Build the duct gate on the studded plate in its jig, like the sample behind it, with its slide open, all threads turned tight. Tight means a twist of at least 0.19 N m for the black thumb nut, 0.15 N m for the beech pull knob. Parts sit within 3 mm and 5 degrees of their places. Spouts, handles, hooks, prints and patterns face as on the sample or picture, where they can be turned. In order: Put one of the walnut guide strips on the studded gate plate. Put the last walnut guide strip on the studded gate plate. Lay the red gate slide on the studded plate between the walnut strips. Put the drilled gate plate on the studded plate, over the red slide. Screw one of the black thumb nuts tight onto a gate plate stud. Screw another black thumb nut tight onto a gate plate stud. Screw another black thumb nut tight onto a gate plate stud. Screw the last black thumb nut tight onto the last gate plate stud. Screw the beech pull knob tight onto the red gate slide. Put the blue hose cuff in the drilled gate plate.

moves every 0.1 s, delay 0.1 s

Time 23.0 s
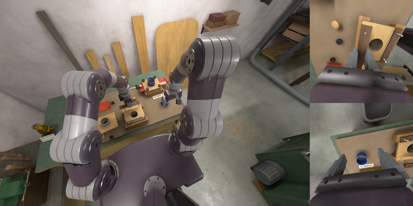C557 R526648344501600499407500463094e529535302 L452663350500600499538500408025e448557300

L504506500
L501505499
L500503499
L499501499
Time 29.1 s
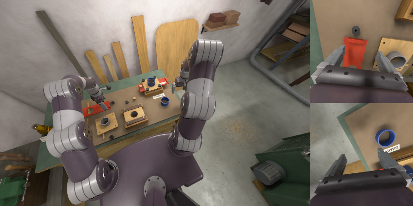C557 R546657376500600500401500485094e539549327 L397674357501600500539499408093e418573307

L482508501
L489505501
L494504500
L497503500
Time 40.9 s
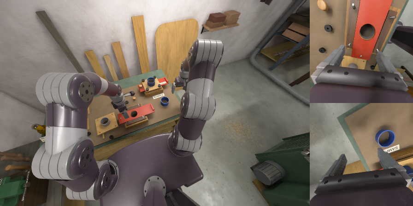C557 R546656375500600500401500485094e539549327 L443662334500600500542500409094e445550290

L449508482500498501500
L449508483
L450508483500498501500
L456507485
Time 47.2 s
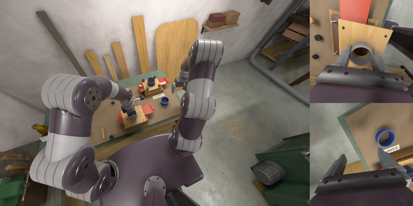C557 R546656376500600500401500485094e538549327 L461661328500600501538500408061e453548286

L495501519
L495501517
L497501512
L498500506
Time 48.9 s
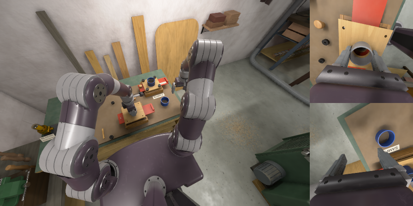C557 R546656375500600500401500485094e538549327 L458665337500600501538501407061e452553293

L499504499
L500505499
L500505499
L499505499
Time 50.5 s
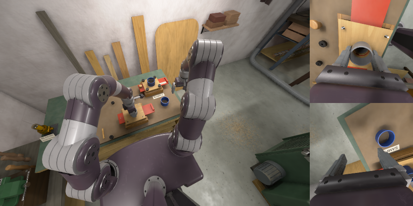C557 R546656376500600500401500485094e538549327 L458670338500600501538501407061e452556296

hold
hold
L499499498
hold
L499493498
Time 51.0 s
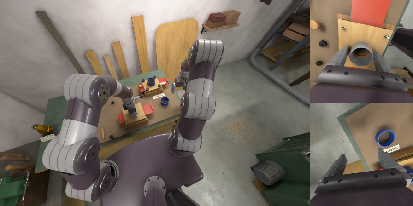C557 R546656375500600500401500485094e538549327 L458670338500600501538501407076e452556296

L500485499
L497473503500501500500
L493463509500502500500
L486469522500505500500
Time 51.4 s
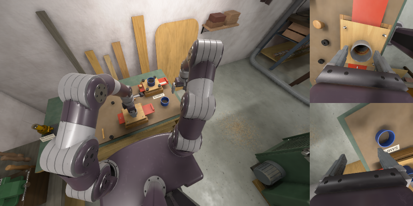C557 R546656375500600500401500485094e538549327 L458664338500600501537501407076e452553293

L478486534499510500500
L473503541499512500500
L472514543500512500500
L473521541500513501500
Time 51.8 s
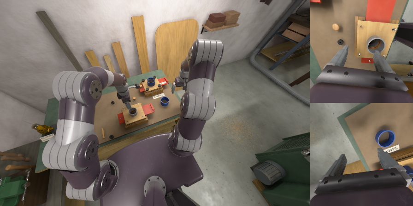C557 R546656376500600500401500485094e538549328 L450657351501600500526500403076e447555297

L474525539500513501500
L479528531501511501500
L485529522501509500500
L491526512501506500500
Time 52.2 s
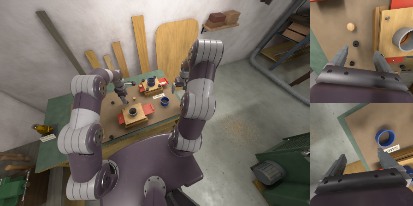C557 R546656375500600500401500485094e539549327 L440667366500600499509499400076e442570310

L496520505501503500500
L499514501
L500509499
L499506499
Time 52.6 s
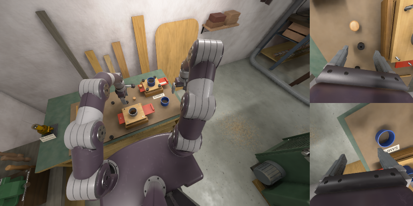C557 R546656375500600500401500485094e539549327 L438676370500600499503499400076e441578314

L499503499
L499501499
hold
hold
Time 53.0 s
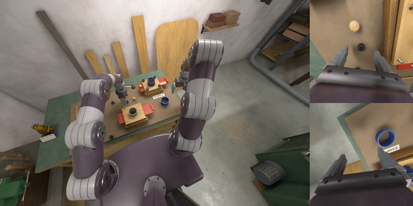C557 R546656375500600500401500485094e539549327 L437678370500600499503499400076e441579314

L500505499500501500463
L501512499500502500500
L501516499
L500517499501501500500
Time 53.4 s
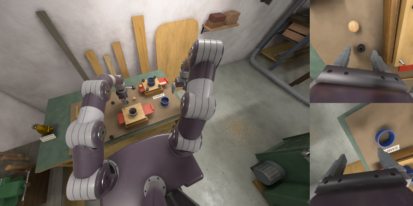C557 R546656375500600500401500485094e539549327 L438680370500600499502499400047e441581315

L499515499
L499512499
L500506499
L500502498
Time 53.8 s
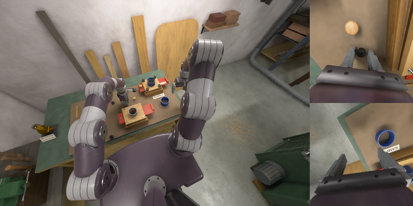C557 R546656375500600500401500485094e539549327 L438687370500600500501500400039e441586316

hold
hold
L499499499500500500461
hold
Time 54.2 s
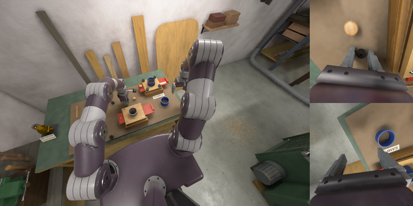C557 R546656375500600500401500485094e539549327 L438687370500600500501500400039e441586316

hold
hold
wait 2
L500492498
L501484498500501500500
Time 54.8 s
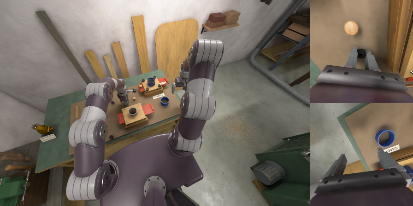C557 R546656375500600500401500485094e539549327 L438687370500600500501500400026e441586316

L506474495500505500500
L513467491500510500500
L523464486500517500500
L530466481499521500500
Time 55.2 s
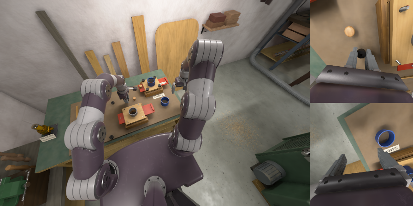C557 R546656375500600500401500485094e539549327 L442676368500600500491500400026e443578313

L535469479499523500500
L536473478499523500500
L532481480499519499500
L527487483500514499500
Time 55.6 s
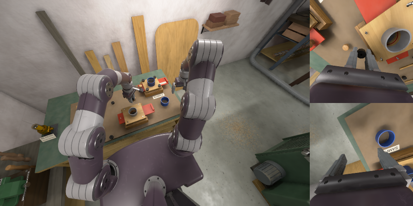C557 R546656375500600500401500485094e538549327 L456664360499600500460500408026e450566306

L519495488500508499500
L512501492
L505505496
L502506498
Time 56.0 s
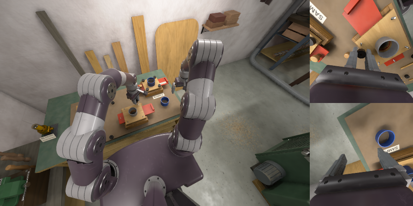C557 R546656375500600500401500485094e538549327 L463663357500600500452500413026e454562303

L500504498
L500502498
hold
hold
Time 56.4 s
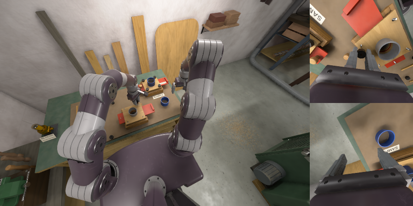C557 R546656375500600500401500485094e538549327 L463665356500600500452500412026e455563303

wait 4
L500499499
L502500498
L504501497500498500500
L505501497500495500500
L504501498500489500500
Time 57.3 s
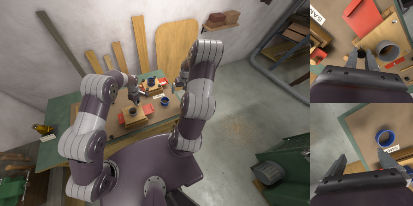C557 R546656375500600500401500485094e538549327 L465666356500600500453500412026e455563303

L503501498500481500500
L502502498500471500500
L501502498500462500500
L500502499501456500500
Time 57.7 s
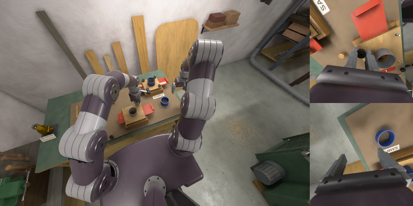C557 R546656375500600500401500485094e538549327 L466667356500600499484499401026e456564304

L499502499501452500500
L499502499500451500500
L499502499500450500500
L500502499500453500500
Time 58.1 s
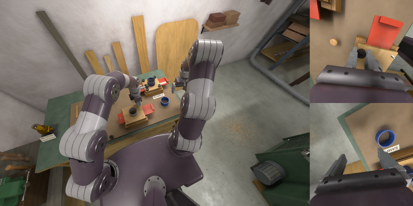C557 R546656375500600500401500485094e538549327 L466668356500600500550500414026e456565304

L500502499501458500500
L499502499501470500500
L499502499500485500500
L499503498
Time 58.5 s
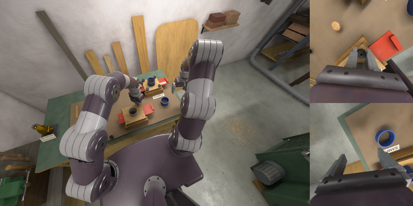C557 R546656375500600500401500485094e538549327 L466669356500600500587500450026e456565304

L500504499
L500503499
hold
hold
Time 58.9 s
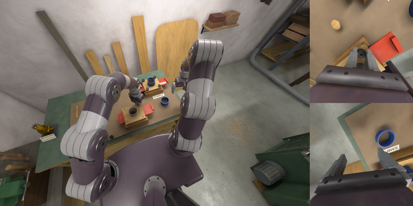C557 R546656376500600500401500485094e539549328 L466670356500600500588500452026e457566305

L500502499500521500500
L500502499500543500500
L500501499500556500500
L499501499500561500500
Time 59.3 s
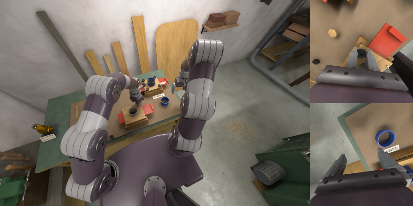C557 R546656376500600500401500485094e539549328 L466670356500600500563500423026e457566305

L499501499500564500500
L499501499500564500500
L499501499500563500500
L499500499500564500500
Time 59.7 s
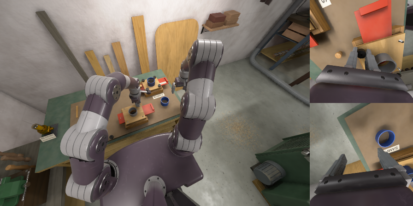C557 R546656376500600500401500485094e538549328 L466670356500600500479500402026e456566305

L499500499500563500500
L500500499500563500500
L500500499500563500500
L500500500500564500500
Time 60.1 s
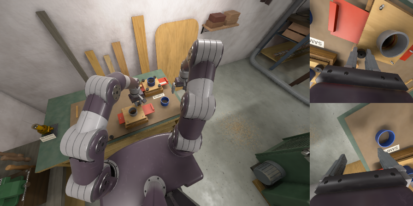C557 R546656376500600500401500485094e538549328 L466670356500600500411500455026e457566305

L500500500500564500500
L500500500500564500500
L500500500500563500500
L500500499500563500500
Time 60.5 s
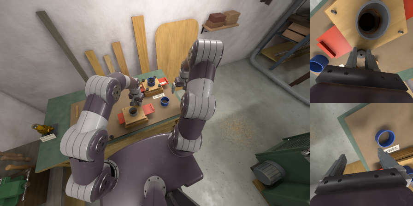C557 R546656376500600500401500485094e539549328 L466670356500600500409500542026e457566305

L500500499500564500500
L500500499500564500500
L500500499500563500500
L500500499500563500500
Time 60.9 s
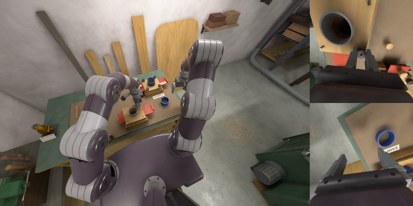C557 R546656376500600500401500485094e539549327 L466670356500600500477500597026e457566305

L500500499500563500500
L500500499500562500500
L500500499500562500500
L500500498500562500500
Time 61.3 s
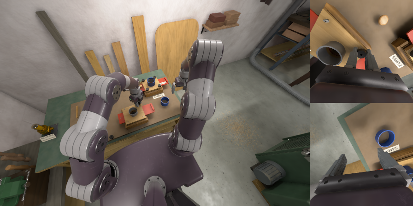C557 R546656375500600500401500485094e539549327 L466670356500600500562500578026e457567305

L500500498500559500500
L500500498500552500500
L499500498500533500500
hold
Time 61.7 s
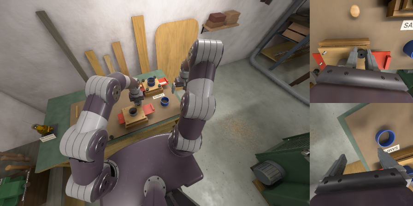C557 R546656375500600500401500485094e539549327 L466670356500600500599500511026e457567305

hold
hold
L499500498500483500510
L499500498500465500500
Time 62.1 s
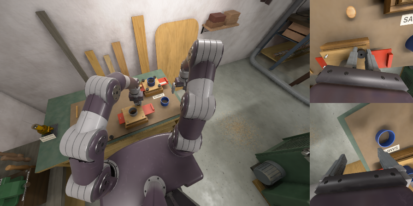C557 R546656375500600500401500485094e538549327 L466670356500600500600500509026e456566305

L500500499500451500500
L500499499500445500500
L500499499500441500500
L499499499500440500500
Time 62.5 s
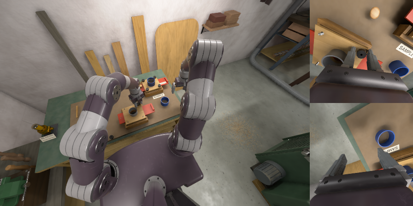C557 R546656375500600500401500485094e538549327 L466671356500600500570500572036e456567305

L499499499500440500500
L500499499500441500500
L500499499500441500500
L500499499500440500500
